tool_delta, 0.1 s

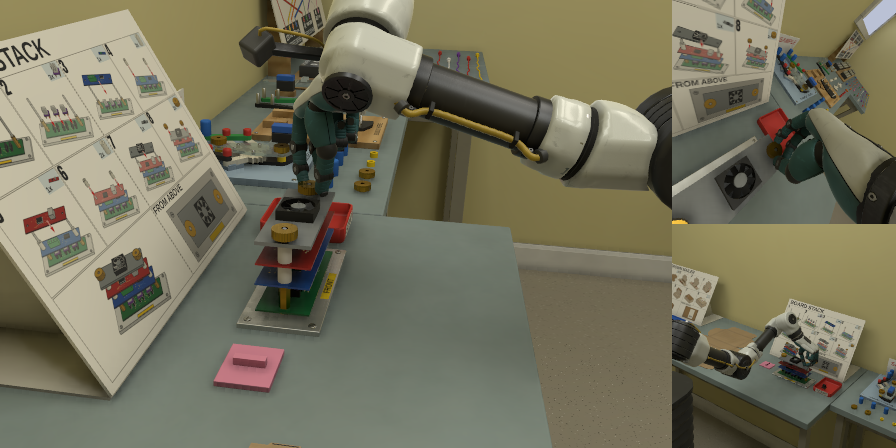R -14 270 748, 0 100 2, -32 -2 95, 7, tips 15 31 123, 26 61 126, 5 44 118, -10 43 56, -22 42 51. Base. Camera 372, 1 40 92, 100 -3 0

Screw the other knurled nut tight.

R507500500500501495501t500497500i493501500m502510504r500500500l501499500 B500500500
